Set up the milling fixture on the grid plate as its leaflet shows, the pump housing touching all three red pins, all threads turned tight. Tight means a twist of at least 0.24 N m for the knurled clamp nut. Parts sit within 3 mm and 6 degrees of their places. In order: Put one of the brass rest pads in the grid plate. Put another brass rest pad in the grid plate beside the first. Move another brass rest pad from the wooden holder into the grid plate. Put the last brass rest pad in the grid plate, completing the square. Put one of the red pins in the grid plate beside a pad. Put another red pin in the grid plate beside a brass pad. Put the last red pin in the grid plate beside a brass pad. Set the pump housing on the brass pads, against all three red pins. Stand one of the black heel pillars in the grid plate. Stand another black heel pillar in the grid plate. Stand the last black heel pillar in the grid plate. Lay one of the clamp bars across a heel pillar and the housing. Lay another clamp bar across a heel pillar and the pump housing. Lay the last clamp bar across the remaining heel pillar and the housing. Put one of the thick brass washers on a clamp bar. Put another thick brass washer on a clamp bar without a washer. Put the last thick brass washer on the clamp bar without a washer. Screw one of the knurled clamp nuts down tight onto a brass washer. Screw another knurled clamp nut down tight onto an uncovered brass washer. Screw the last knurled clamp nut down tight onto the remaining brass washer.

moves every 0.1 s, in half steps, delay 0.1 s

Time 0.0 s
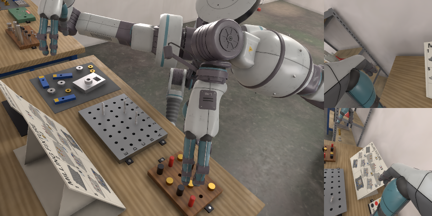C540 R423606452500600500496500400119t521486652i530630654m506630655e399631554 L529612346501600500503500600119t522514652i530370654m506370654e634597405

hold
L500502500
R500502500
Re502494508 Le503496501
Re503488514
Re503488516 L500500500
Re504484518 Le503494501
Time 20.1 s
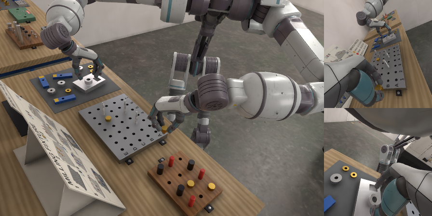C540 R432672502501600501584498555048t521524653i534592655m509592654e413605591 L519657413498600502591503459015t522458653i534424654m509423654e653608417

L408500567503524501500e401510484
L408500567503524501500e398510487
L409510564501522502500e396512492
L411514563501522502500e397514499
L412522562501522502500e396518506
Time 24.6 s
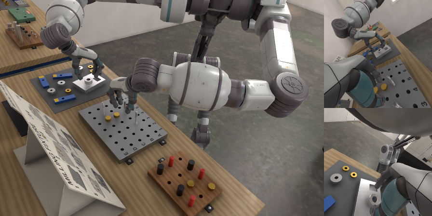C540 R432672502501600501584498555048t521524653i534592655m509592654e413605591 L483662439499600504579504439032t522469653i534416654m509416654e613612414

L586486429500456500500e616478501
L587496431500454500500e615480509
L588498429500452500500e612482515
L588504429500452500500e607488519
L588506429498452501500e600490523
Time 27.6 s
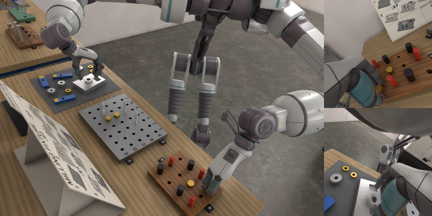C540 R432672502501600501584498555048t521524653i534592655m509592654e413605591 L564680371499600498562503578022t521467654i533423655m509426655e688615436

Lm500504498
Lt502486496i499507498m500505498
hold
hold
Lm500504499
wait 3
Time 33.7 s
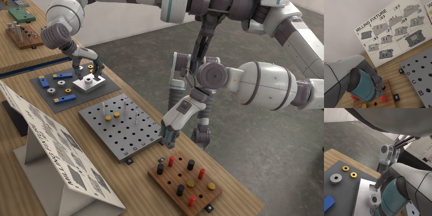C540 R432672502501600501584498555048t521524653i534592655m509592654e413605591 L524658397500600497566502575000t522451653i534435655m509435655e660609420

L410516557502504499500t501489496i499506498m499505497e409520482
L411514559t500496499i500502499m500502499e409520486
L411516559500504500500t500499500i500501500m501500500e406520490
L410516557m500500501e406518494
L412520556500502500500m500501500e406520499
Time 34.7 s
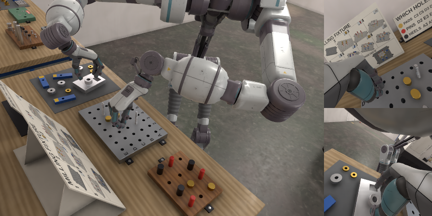C540 R431672502501600501584498555048t521524653i534592655m509592654e413605591 L481670425501600498569500572000t522450653i534437655m509437654e612620417

L496520502e500512504
hold
L502502499
hold
L504500498
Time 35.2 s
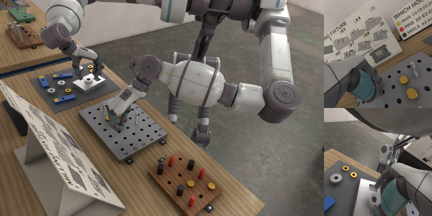C540 R432672502501600501584498555048t521524653i534592655m509592654e413606591 L480674425500600498569501572000t522450653i534437655m509437654e611623418

L521496488t500503500i500496500m500496500
L542490473t500511501i500487501m500487501
L568484458500498500500t500517501i501487500m500483501e572484492
L586480447t500515500i500484500m500484500e590478494
L592478442500498500500e598476497
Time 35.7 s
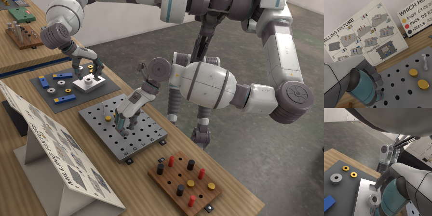C540 R432672502501600501584498555048t521524653i534592655m509592654e413606591 L491672418500600498569501573018t522462654i534425655m509423655e620621417

L591478440500496500500e598474501
L592480442500496500500e597476507
L591478440500496500500e596474511
L594480441e595474516
L596478440500496500500e592472520
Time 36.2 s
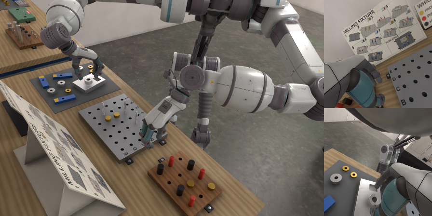C540 R432672502501600501584498555048t521524653i534592655m509592654e413605591 L513666404500600497567502574031t522468653i534416655m509416654e647615418

L594480441e588474522
L591482440500496500500e586476525
L593486439500496500500e581478530
L595490439500496500500e578478533
L596502440e575484535
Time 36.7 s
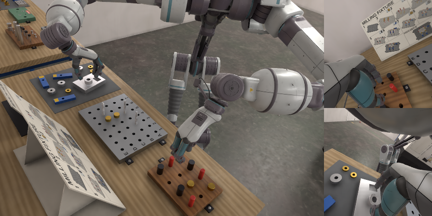C540 R432672502501600501584498555048t521524653i534592655m509592654e413605591 L540661386499600497564503577031t522468653i534416655m509416654e670608424

L592512442500498500500e568490536
L585532446500496500500e557502535
L573550453e543514533
L548566470500498500500e525524524
L522568485500498500500e507530514
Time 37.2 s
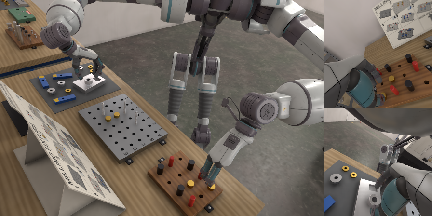C540 R432672502501600501584498555048t521524653i534592655m509592654e413606591 L563669372499600497562503578031t522468653i534416655m509416654e687607433

L505558496e497528508
L499538498e498518505
L500520500
hold
hold
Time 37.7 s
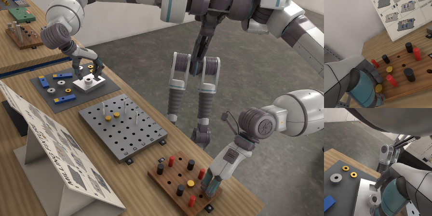C540 R432672502501600501584498555048t521524653i534592655m509592654e413605591 L564680371499600498562502578031t522468653i534416655m509416654e688613435

Lt500499500i500502500m500501500
L498502501t500495500i500505500m500504500
Li500505500
Lt500501500i500505500m500504500
L500500500t500501500i500505500m500505500
Li500506500
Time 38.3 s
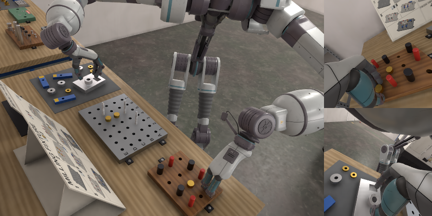C540 R432672502501600501584498555048t521524653i534592655m509592654e413605591 L564680371499600498562502578026t521467653i534421655m509420654e688613435

Li500501500m500505500
Lm500505500
Lm500505500
Lt500495499i499504499m500500499
Lt501491498i499506498m499502498
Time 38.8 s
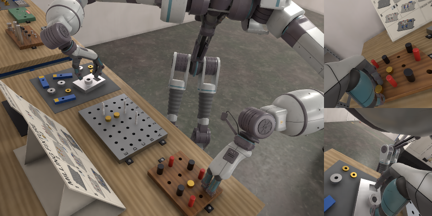C540 R432672502501600501584498555048t521524653i534592655m509592654e413605591 L564680371499600497562503578023t521468653i534423655m509426655e687613435

Lt501487497i499508498m499503497
Lm500504498
hold
Lt502487497m500503499
hold
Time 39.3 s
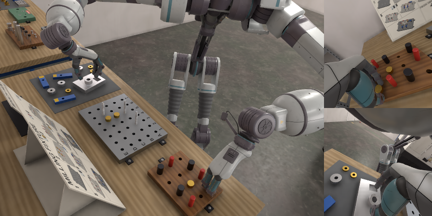C540 R432672502501600501584498555048t521524653i534592655m509592654e413605591 L564680371499600498562502578020t521466653i534426655m509427653e688613435

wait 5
Lm500503500
hold
hold
Lm500502499
hold
hold
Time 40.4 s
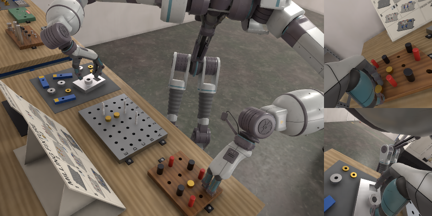C540 R432672502501600501584498555048t521524653i534592655m509592654e413605591 L564680371499600497562503578020t521466653i534426655m509427654e688613435

hold
hold
hold
hold
hold
Li498507498
hold
hold
hold
hold
hold
hold
hold
hold
hold
Lm500502500
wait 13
Lm500501499
hold
hold
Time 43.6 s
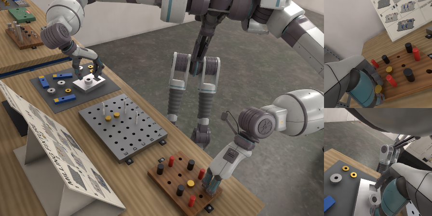C540 R432672502501600501584498555048t521524653i534592655m509592654e413605591 L564680371499600497562503578020t521466653i534426655m509426654e688613435

L500498500
L500496500
Lm500502500
Lt502487497i499507498
Li499508498m500505498
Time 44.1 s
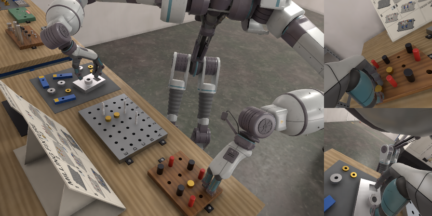C540 R432672502501600501584498555048t521524653i534592655m509592654e413605591 L564679371499600497562502578015t521462652i534426655m509426654e688613435

hold
hold
L500480500
L498456501
L490430507
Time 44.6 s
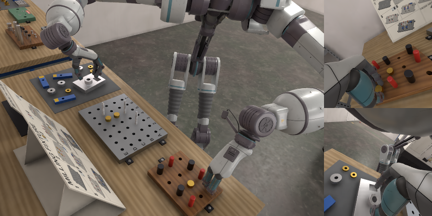C540 R432672502501600501584498555048t521524653i534592655m509592654e413605591 L564677371499600497562503578015t521462652i534427655m509427654e688612435

L477420516500502500500e492462484
L452424530e476464474
L433436541500502500500e459474466
L418458551e446490462
L413472554501504497500e434498461
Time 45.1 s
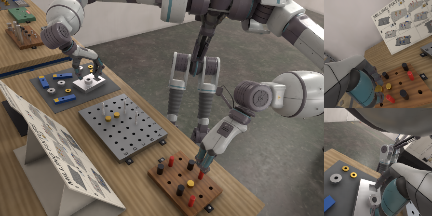C540 R432672502501600501584498555048t521524653i534592655m509592654e413605591 L553658379499600497563503578015t521462652i534427655m509427654e683605430

L410488557e428506462
L410494557500504500500e425508465
L409506560500504500500e423514469
L410508557e417516471
L410512557500502500500e414518473
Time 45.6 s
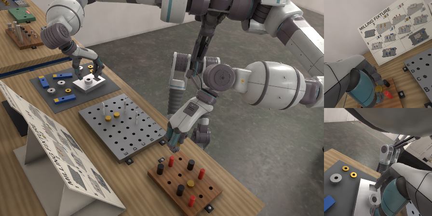C540 R432672502501600501584498555048t521524653i534592655m509592654e413605591 L529656394500600497565502576015t521462652i534427655m509427654e664606421

L410514557500504500500e411518477
L410514557500504500500e409518482
L410512557500504500500e406518485
L411514559500504500500e404520489
L410518557e403520493
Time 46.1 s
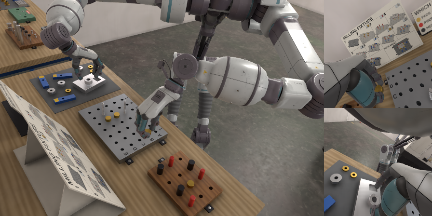C540 R432672502501600501584498555048t521524653i534592655m509592654e413605591 L504660410500600498568502574015t521462652i534427655m509427654e640611415

L412520556500502500500e404518500
L415524554e407520505
L429532546500504500500e422524509
L444540536e441526511
L468540522498502501500
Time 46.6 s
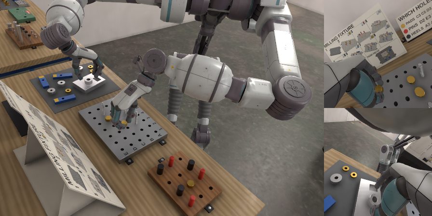C540 R431672502501600501584498555048t521524653i534592655m509592654e413605591 L483667423501600498569501572015t521462652i534427655m509427654e615616415

L486534509
L497522504
hold
hold
hold
L501502497501500502500
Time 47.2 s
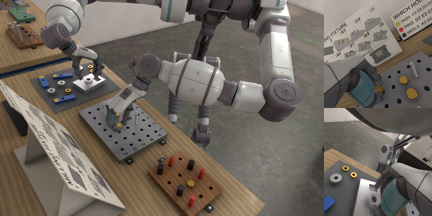C540 R432672502501600501584498555048t521524653i534592655m509592654e413605591 L480673426501600497570502572015t521462652i534427655m509427654e610621417

L501504497503500501500
L502506499503500501500
L500508500
L500510500
L500510500
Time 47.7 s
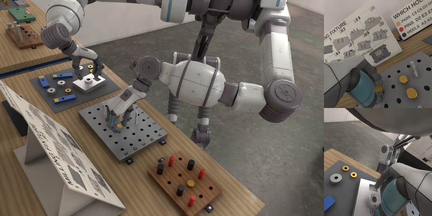C540 R432672502501600501584498555048t521524653i534592655m509592654e413605591 L480675425500600498570501572015t521462652i534427655m509427654e611622418

L500506500
hold
hold
L500506500
L500510500
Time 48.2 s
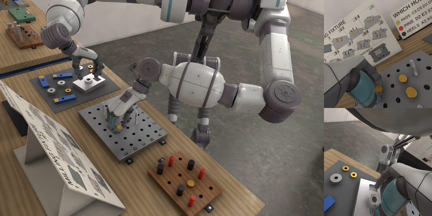C540 R432672502501600501584498555048t521524653i534592655m509592654e413605591 L480676425500600498570501572015t521462652i534427655m509427654e611623418

L500512500
L500508500t501493498i499505498m500503499
Lt500498500i500502500m500501500
L500502500t500501500i500499500m500499500
hold
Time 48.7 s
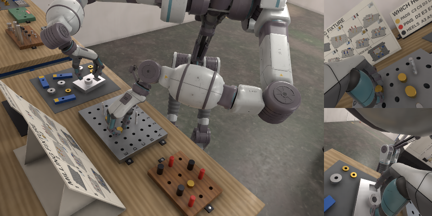C540 R432672502501600501584498555048t521524653i534592655m509592654e413605591 L480678425500600498570501572016t521463652i534427655m509427654e611624418

Lt500501500i500499500m500499500
Lt500501500m500499500
Lt500503500i500497500m500497500
Lt500505500i499493499m500492500
Li499492499
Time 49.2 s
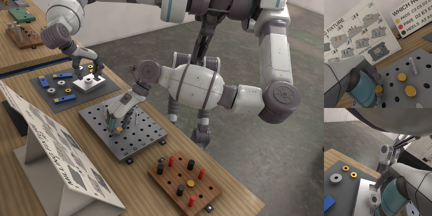C540 R432672502501600501584498555048t521524653i534592655m509592654e413605591 L480679425500600498570501572020t521465653i534424655m509424654e611624418

Lt500502500
L500496500500502500500
L504476498500508500500m500499500e508478489
L511454490500516500500t500499500e523462482
L537448471500524500500e557454481
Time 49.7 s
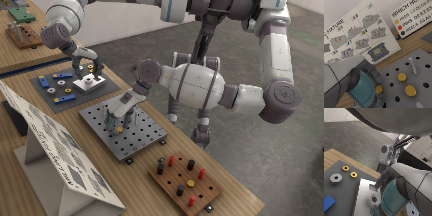C540 R432672502501600501584498555048t521524653i534592655m509592654e413605591 L480677425500600498571501570032t521469653i533416654m509417654e612622418

L564456449501530502500e595452485
L584470435501534502500e614454492
L590482430501536502500e615458498
L589490428501536502500e609460505
L589494428503534501500
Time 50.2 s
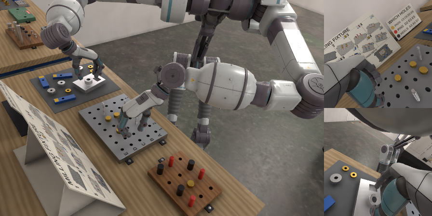C540 R432672502501600501584498555048t521524653i534592655m509592654e413605591 L494667414499600497586502550031t521468653i533416654m509417654e635610414

L589494428502534499500
L591496427502534499500
L591494427501534502500
L591498427503534501500
L591502427502536499500
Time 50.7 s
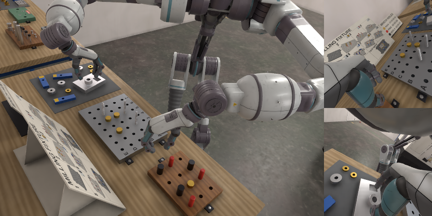C540 R432672502501600501584498555048t521524653i534592655m509592654e413605591 L520665393498600498598503517031t521468653i533416654m509417654e658602418

L589506428502536499500
L585520432502534499500
L579534437502534499500e509526509
L556552455502532499500e493530503
L530562474502526499500e480534501
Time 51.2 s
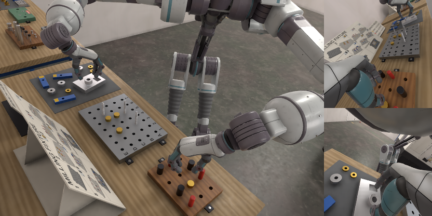C540 R432672502501600501584498555048t521524653i534592655m509592654e413605591 L543668375497600500599503484031t521468653i533416654m509417654e667606422

L511556490501516497500e480528501
L503540496e489518501
L501522502e496508500
hold
Li500501500m500501500
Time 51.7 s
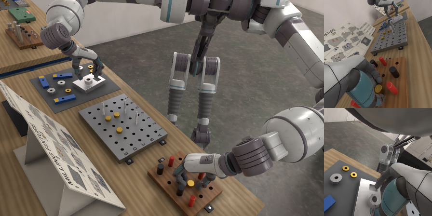C540 R432672502501600501584498555048t521524653i534592655m509592654e413605591 L546679372497600501596503472031t521468653i533416654m509417654e663613422

Lt501497500i500504500m500505500
hold
Li500504500m500505500
Lt500497500i500504500m500505500
Li500504500m499500500
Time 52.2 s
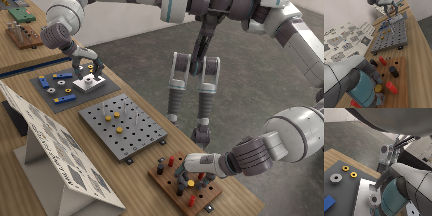C540 R432672502501600501584498555048t521524653i534592655m509592654e413605591 L547680372498600501596503472024t521465653i533420654m509421654e664612422

Lt500497501i500505500m500499500
Lt500497501i500505500
Lt500496500i500499500
Lt500494500
Lt500494500
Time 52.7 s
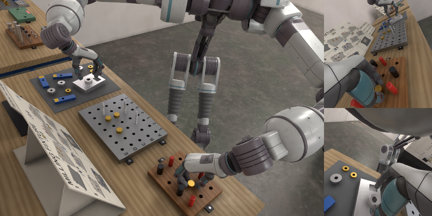C540 R432672502501600501584498555048t521524653i534592655m509592654e413605591 L547679372498600501596503472019t521462654i534425655m509421655e664612422

Lt500494500
Lt500496498i500504499m500503499
Lt500493497i499506498m499505498
Lt501489496i499508498m499507497
hold
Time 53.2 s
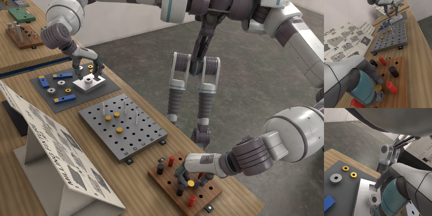C540 R432672502501600501584498555048t521524653i534592655m509592654e413605591 L547679372498600501596502472016t521459653i534424654m509421654e664612422

Li499505499m500505498
hold
hold
L497480499
L496456502
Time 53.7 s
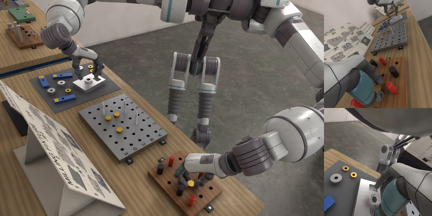C540 R432672502501600501584498555048t521524653i534592655m509592654e413605591 L547679372498600501596502472015t522459653i534425654m509422654e664612422

L486430513498504501500
L472422529500508500500e494460487
L450430549500508500500e483462484
L434450565500508500500e472474483
L426474576502510499500e461488483
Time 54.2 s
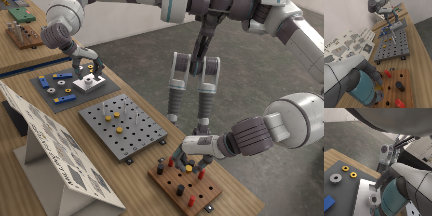C540 R432672502501600501584498555048t521524653i534592655m509592654e413605591 L541663378497600500595503468015t522458653i534425655m509422654e663604420

L423484575501510497500e454492482
L420496579500512500500e450500484
L420504579500512500500e446504484
L422508578500512500500e442506486
L422510578500510500500e438508488
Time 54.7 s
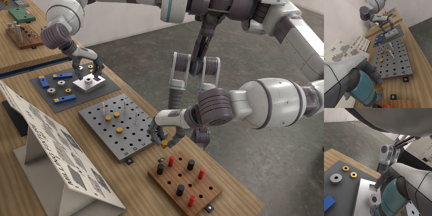C540 R432672502501600501584498555048t521524653i534592655m509592654e413605591 L522660397499600500591501460015t522458653i534425655m509422654e650603415

L420510579500510500500e435508489
L421512580500512500500e429508492
L422516578500512500500e428510493
L425520574500510500500e429512496
L436532565500508500500e437518499
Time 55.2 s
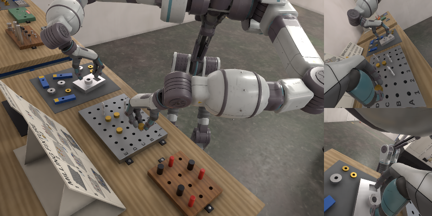C540 R432672502501600501584498555048t521524653i534592655m509592654e413605591 L499663420500600500586500449015t522458653i534425655m509422654e631604412

L449536551499508503500
L471540532501506502500
L488536512500504500500
L497522504
hold
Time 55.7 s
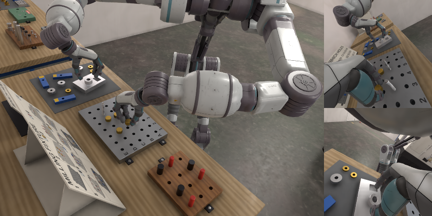C540 R432672502501600501584498555048t521524653i534592655m509592654e413605591 L488673431500600500583500444015t522458653i534425655m509422654e619610413

L500500500
hold
hold
L500502500500502500500
L500504500
L498506501502500499500
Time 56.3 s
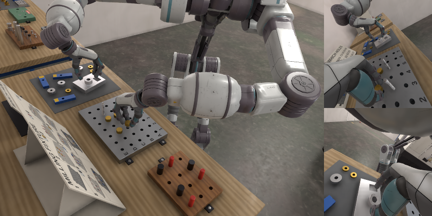C540 R432672502501600501584498555048t521524653i534592655m509592654e413605591 L488674431500600500582500443015t522458653i534425655m509422654e619611414

L500506500t500490497i499506498
L500508500
L500510500
hold
hold
